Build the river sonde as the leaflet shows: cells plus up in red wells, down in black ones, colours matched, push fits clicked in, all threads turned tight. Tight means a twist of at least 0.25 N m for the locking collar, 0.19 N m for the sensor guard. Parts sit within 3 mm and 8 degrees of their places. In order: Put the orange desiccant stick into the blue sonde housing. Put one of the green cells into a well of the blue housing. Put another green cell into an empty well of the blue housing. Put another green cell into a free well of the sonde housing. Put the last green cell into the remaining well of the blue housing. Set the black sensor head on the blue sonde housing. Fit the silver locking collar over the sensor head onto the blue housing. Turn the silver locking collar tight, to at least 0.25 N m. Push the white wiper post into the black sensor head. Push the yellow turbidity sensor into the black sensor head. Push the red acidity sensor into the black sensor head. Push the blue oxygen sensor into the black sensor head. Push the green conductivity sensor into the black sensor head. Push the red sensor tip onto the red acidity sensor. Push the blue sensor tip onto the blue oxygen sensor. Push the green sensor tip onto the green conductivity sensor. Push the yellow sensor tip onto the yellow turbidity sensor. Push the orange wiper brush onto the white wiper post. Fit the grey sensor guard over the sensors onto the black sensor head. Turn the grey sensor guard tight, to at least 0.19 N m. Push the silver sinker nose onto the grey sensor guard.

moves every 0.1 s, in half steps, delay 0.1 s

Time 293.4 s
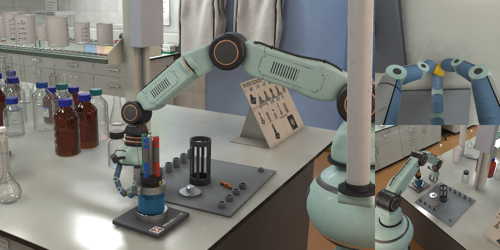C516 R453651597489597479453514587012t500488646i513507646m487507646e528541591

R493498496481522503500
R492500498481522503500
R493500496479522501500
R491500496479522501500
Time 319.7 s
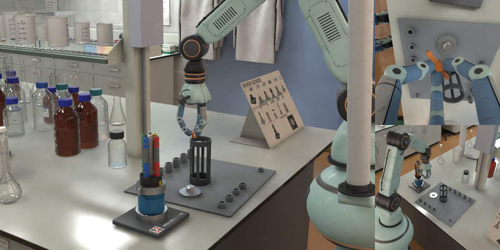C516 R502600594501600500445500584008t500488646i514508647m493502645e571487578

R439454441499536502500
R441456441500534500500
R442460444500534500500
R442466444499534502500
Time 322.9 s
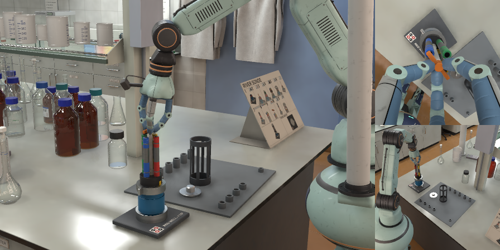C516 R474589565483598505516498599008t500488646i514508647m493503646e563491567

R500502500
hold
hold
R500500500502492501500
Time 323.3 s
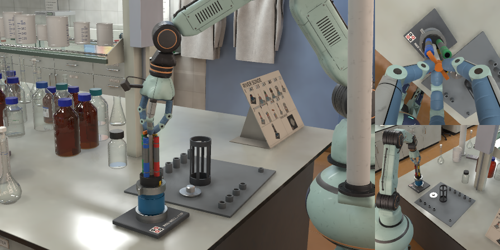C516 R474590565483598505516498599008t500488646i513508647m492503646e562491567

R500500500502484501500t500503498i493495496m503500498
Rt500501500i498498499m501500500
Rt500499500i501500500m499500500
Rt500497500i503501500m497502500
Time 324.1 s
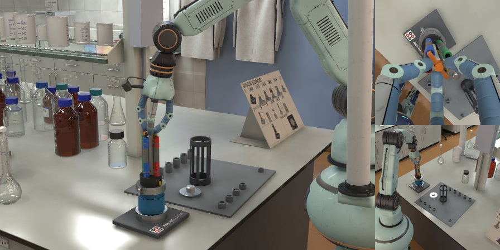C516 R474590565482598504509497600019t500482647i518511647m487506646e563491567

R500498500i498499500
R500484500
R500474500
R500480500
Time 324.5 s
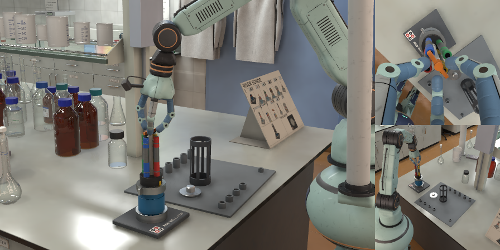C516 R474588565482598504509497600026t500479647i518511647m482510646e563490567

hold
hold
hold
R498500499499500496500
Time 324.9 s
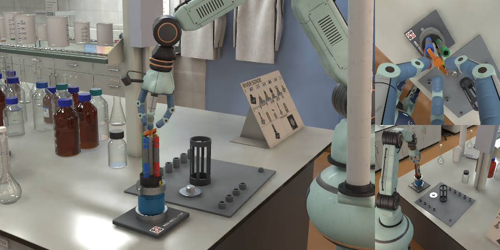C516 R474586565482598504509497600025t500479647i518510647m482510646e564490567

R498500499498498493500
R496500501498498491500
R496500501499500489500
R498500501497500489500
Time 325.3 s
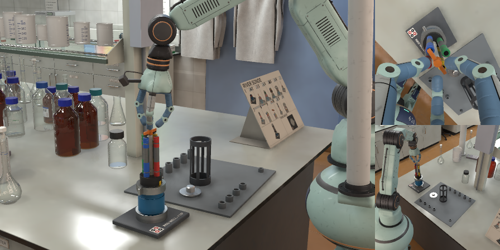C516 R474586565488599503508498600025t500479647i518510647m482510646e562491567

R498500501497500489500
R496500501496500491500
R496500499498500491500
R498502499498500491500
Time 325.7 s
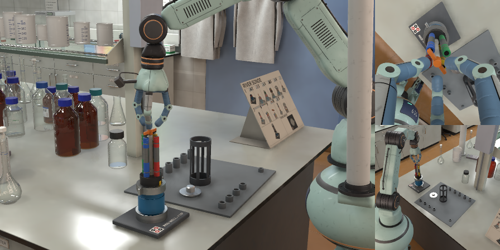C516 R473585565495600501508500600025t500479647i518510647m482510646e558494567

R498502499498500491500t500505500i495497500m504498500
R498504501
R500506500t500505500
R500504500t500505500i495497499m504498500
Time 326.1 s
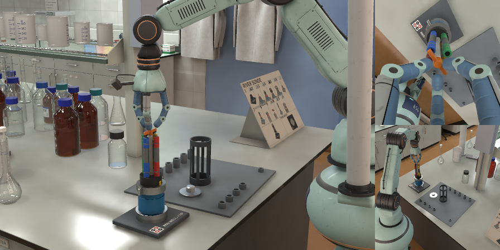C516 R473586565500600500508500600017t500484647i514508647m485509646e555496567

Rt500505500i495497499m504498500
Rt500504500i496498500m504498500
Rm504498500
Rt500503499i497498499m503498499
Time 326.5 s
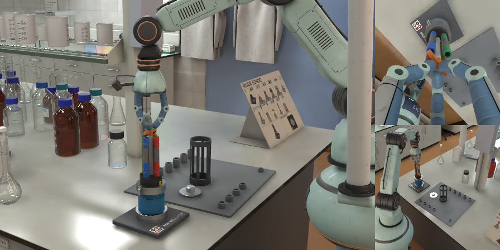C516 R473587565500600500508500600007t500489647i509506647m489506646e555497567

Rt500507497i492495495m508495496
R500504500t500500501i501500500m501499500
R500510500t500498501i502501501
R500514500
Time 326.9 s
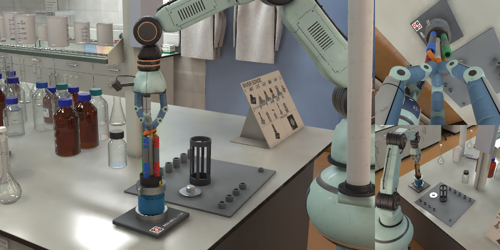C516 R473587565500600500508500600002t500491646i507504646m492504646e555497567

R500518500
R500522500i503501502
R502524501
R502524501i504502503
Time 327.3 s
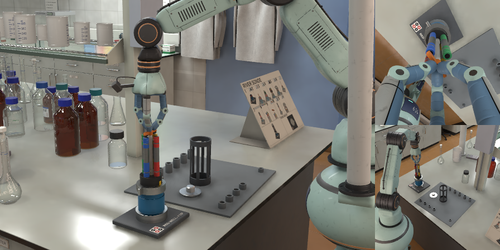C516 R473588565499600500508500600002t500490646i506504645m491505646e554497567

R500522500i504502504m500501501
R500516500t500502499i501500501m503499499
R500508500t500505498i497498499m507497497
R500502500t500507497i495497497m509496495
R501496498m508496496
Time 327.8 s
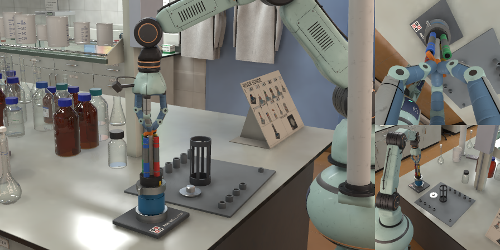C516 R473588565499600500508500600001t500491646i506503644m492504646e554497567

R501494498t500504498i496498498m506497496
Rt500497501i503501502m499501501
Rm498501501
hold
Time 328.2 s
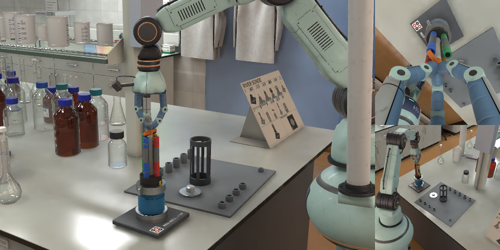C516 R473587565500600500508500600000t500492646i506504645m493504646e555497567

Rt500493500i506504501m494504500
R500498500i506504500m494504500
R499494502t500494500i505503500
R503482505
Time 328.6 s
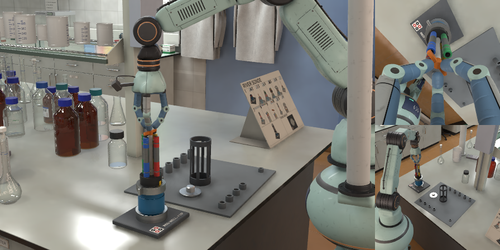C516 R473587565500600500508500600014t500484646i513507646m487508646e555497567

R507474512500496500500
R519474536500486500500m499500500
R532482560500476500500t500494500i506503500m494503500
R542494577500470500500t500482500i516509500m484509500
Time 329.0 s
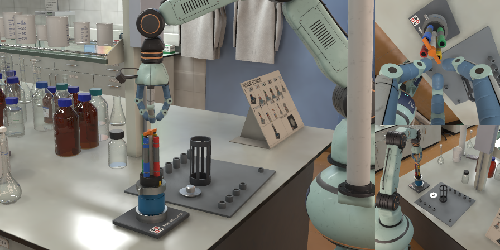C516 R475582570500600500501500600018t500482646i514508646m485509646e557494569

R546508584501468498500t500471500i526515500m474515500
R548520587501466498500t500474500i524514500m476514500
R548526587500466500500
R546530586500466500500
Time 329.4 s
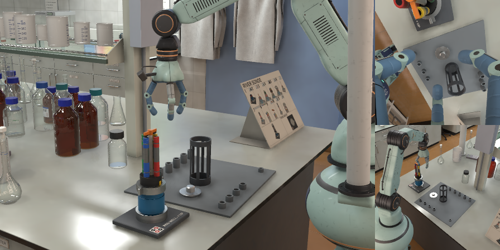C516 R485584589500600500476500597075t500453647i539522647m461523647e564490575

R545532588500466500500
R546532584501466498500
R548534585501466498500
R546536584500466500500
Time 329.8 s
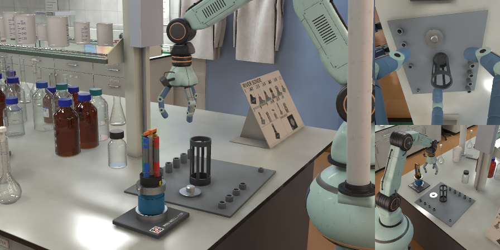C516 R495591608500600499452500588084t500450646i543525646m457525646e568489582

R543538581502468501500
R542544577502470501500
R539548572500472500500
R534552561500476500500
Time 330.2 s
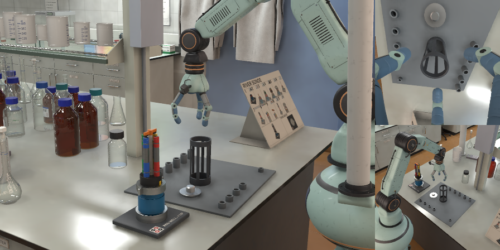C516 R504600625500600499433500574084t500450646i543525646m457525646e569491589

R527556548502482499500
R515548529502488499500
R505532512
R503518505
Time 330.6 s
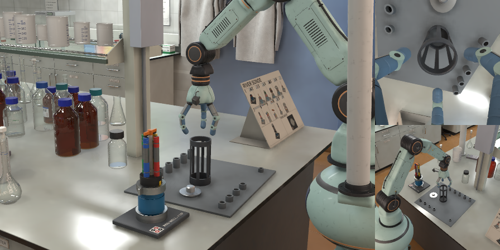C516 R509611634500600500424500565084t500450646i543525646m457525646e566495596

R502506501
hold
hold
hold
R498516499
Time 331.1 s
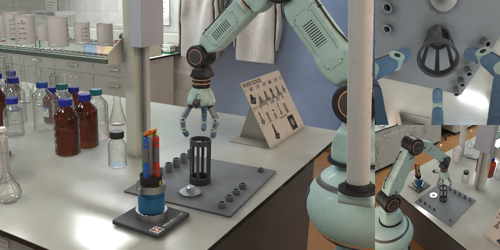C516 R509612634500600500425500566084t500450646i543525646m457525646e565496597

R499532498
R499534498
R500526500
R500514500
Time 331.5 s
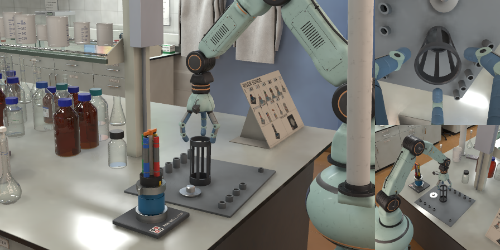C516 R509617634500600500425500566084t500450646i543525646m457525646e563498598

hold
R500500500
Rt500505500i496497500m504497500
hold
Rt500505500i496498500m504497500
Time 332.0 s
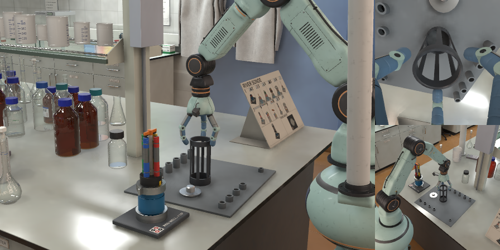C516 R509619634500600500425500566083t500451646i543525646m457525646e562499599

Rt500505500i496498500m504498500
Rt500505500i496498500m504498500
Rt500505500i496498500m504498500
Rt500505500i496498500m504498500
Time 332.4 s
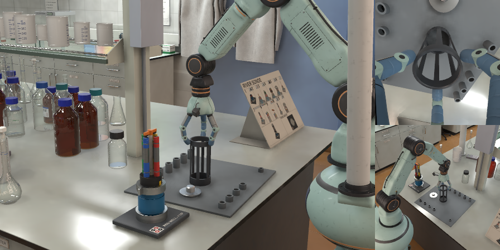C516 R509619634500600500425500566070t500458647i538522646m462522646e562499599

Rt500499500i500500501m501500500
Rt500505499i493496499m507496499
Rt500512497i485491496m515491496
R500498500t500517496i479488494m520488494
R500484500
R498464499
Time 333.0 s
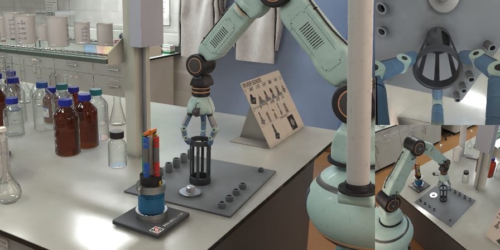C516 R509619634500600500425500566064t500461646i535520646m465520646e562499599

R497438497500498500500i481489494
R496416491500494500500
R491406481500490500500
R485404471500484500500
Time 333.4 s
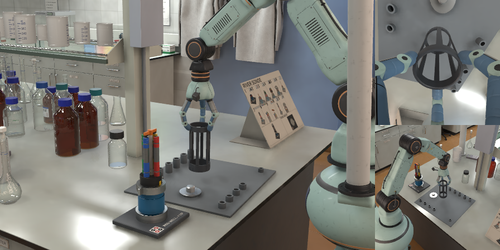C516 R508604633500600500423500563064t500461646i535520646m465520646e567494595

R477406461500478500500
R473412452498476499500
R469416444498472499500
R466420439500468500500
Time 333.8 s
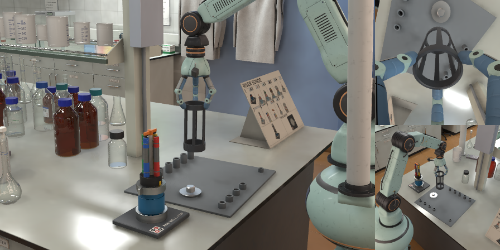C516 R503584623500600500413500550064t500461646i535520646m465520646e573488587

R463424435500464500500
R462428430498462499500
R462434430498464499500
R459436427498462499500
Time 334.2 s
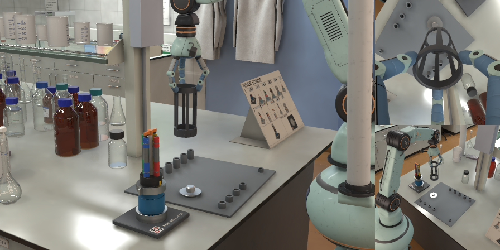C516 R496568609500600500403500525064t500461646i535520646m465520646e575486581

R459442427498462499500
R461446428500462500500
R462450430500464500500
R462452430498464499500
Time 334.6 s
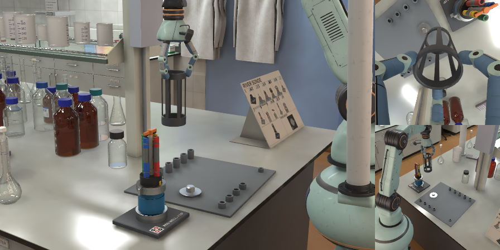C516 R487555593500600501400500496064t500461646i535520646m465520646e572486576

R460458430498462499500
R462462430498464499500
R464470433499466502500
R463480435499466502500
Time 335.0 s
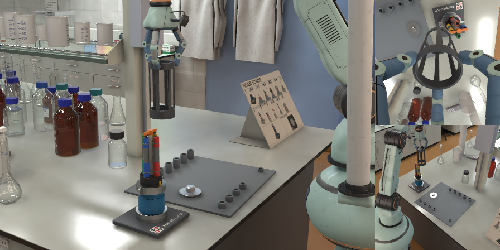C516 R479546578500600500405500470064t500461646i535520646m465520646e566489572

R468502440498468499500
R474522450498474499500
R483530469499482502500
R493530488
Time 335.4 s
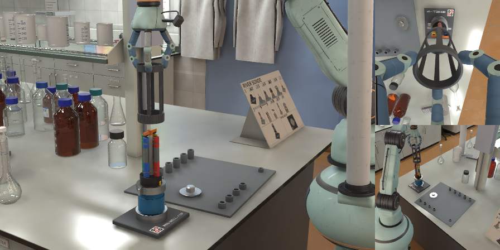C516 R473547566500600500414500449064t500461646i535520646m465520646e559493568

R499518498
hold
R500500500500500500500i481488494
hold
hold
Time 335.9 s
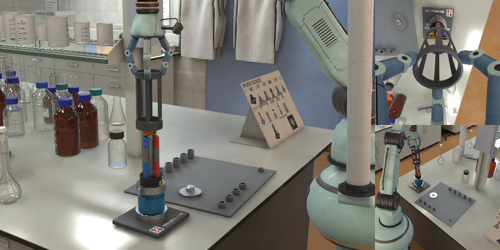C516 R473551565500600500415500448064t500461646i535520646m465520646e559493567

R499502498501498498500
R499504498503496497500
R499512498
R500520500
R502532501
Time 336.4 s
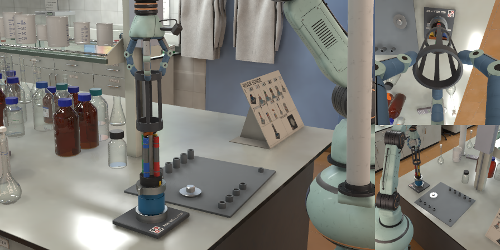C516 R472552564501600501416502446064t500461646i535520646m465520646e558494567

R500542500
R500550500
R500552500
R500550500
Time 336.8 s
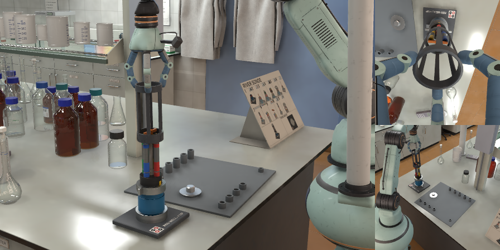C516 R472561564501600501416502446064t500461646i535520646m465520646e558494567

R502550501
R502550501
R500550500
R500550500
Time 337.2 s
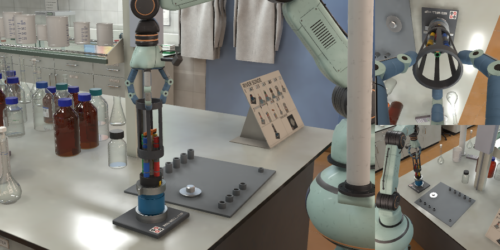C516 R473572565501600501416502446064t500461646i535520646m465520646e557495567

R500548500
R500538500
R500526500
R502518501
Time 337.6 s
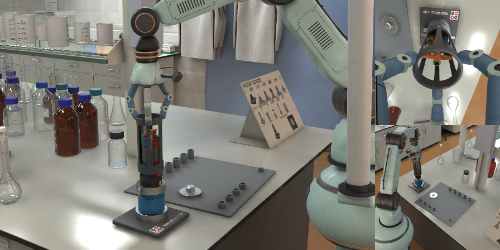C516 R472582565501600501416502446064t500461646i535520646m465520646e555496567

R500514500
R500508500
hold
hold
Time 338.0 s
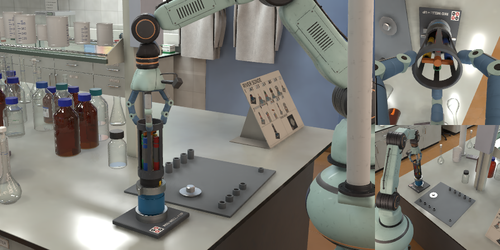C516 R473585565501600501416502446064t500460647i535519646m465519646e554497567

R499500498500544500500
R499500498501586502500
R499500498501602502500
R499500498502602501500
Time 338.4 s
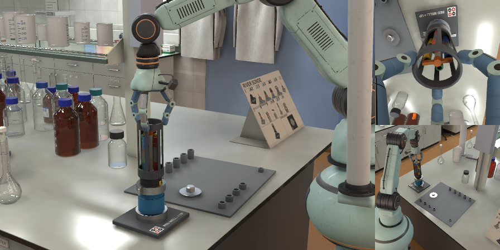C516 R473585565501600501403501475064t500460647i535519646m465519646e554497567

R498500499502604501500
R499500498501602502500
R499500498501602502500
R498500499502604501500
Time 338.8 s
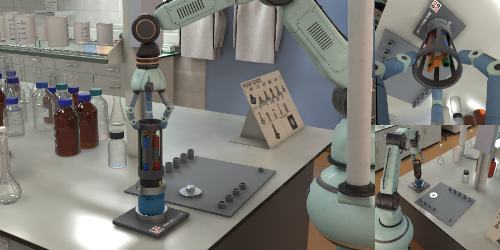C516 R473585565501600501413500549064t500460647i535519646m465519646e554497567

R498500499502604501500
R499500498504604501500
R499500498504604501500
R498500499503604503500
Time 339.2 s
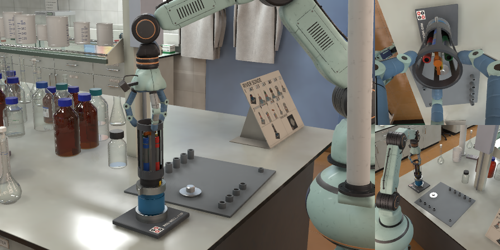C516 R473585565501600501472500596064t500460646i535520646m465520646e554497567

R500500500501604502500
R500500500502602501500
R498500499502602501500
R499500498504604501500
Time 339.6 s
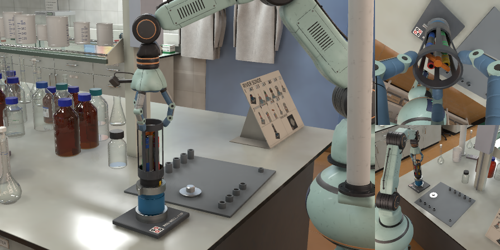C516 R473585565501600500547499588064t500461646i535520646m465520647e554497567

R501500498504602501500i482487494m519487494
R500500500502596501500
R500500500502560501500
hold
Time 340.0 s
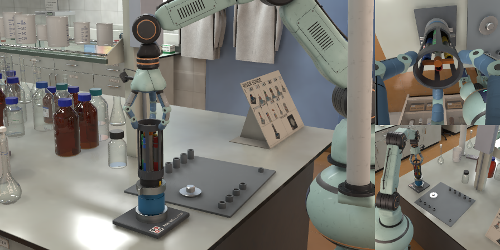C516 R472585565500600501595499532064t500461646i535520647m465521646e554497567

hold
R501500498501500498500i480488493m518487494
hold
hold
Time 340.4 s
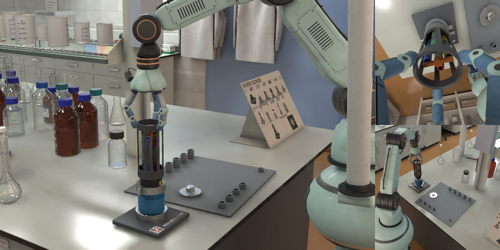C516 R473585565500600501597499523064t500461646i536520647m466520646e554497567

Rt500511497i485491495m513490496
Rt500504499i495497499m505497499
Rt500499500i501500500m499501500
Rt500497500i502501500m497502500
Rt500495500i504502500m496502500
Rt500493500i505504500m494503500
Rm495502500
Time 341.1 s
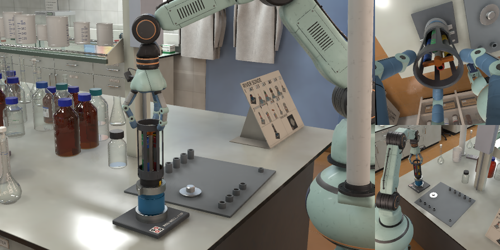C516 R473585564501600501597499523071t500457646i539521647m463522646e554497567

Ri502502500m497501500
R498500501500492500500
R499500502500456500500i499500500
R500500500498418499500
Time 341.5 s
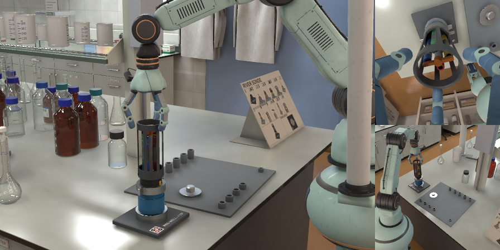C516 R472585564501600501597499525080t500452646i542524647m459524646e554497567

R500500500498400499500
R500500500499394498500
R500500500499394498500
R500500500498396499500
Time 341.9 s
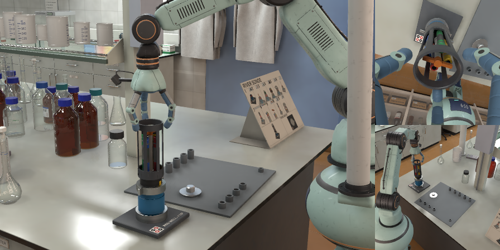C516 R473585565501600501559498581080t500452646i542524647m459524646e554497567

R500500500498398499500
R500500500499396498500
R500500500499394498500
R500500500497394497500
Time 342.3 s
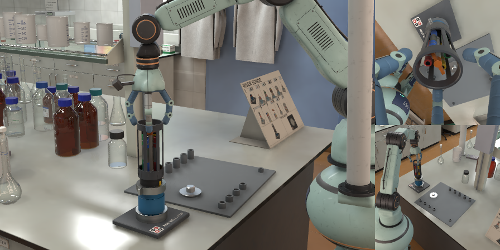C516 R473585564501600501485499599080t500452646i541524647m459524646e554497567

R500500500496394499500
R500500500498394499500
R500500500498394499500
R500500500499396498500
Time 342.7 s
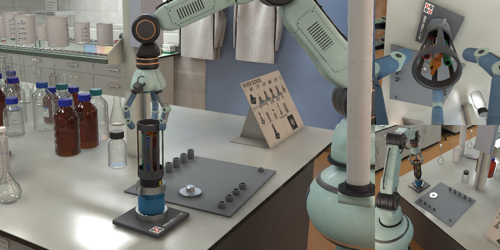C516 R472585564501600501419500558080t500452646i541524647m459524646e554497567

R500500500499394498500
R500500500498394499500
R500500500498396499500
R500500500499396498500
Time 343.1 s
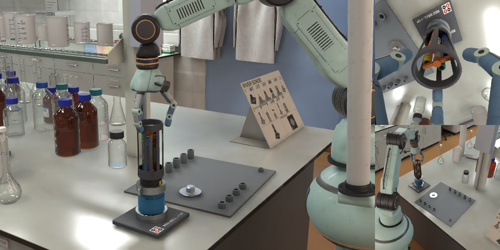C516 R472585564501600501402501483080t500452646i541524647m459524646e554497567

R500500500499398498500
R498500499498398499500
R500500500498396499500
R500500500499394498500
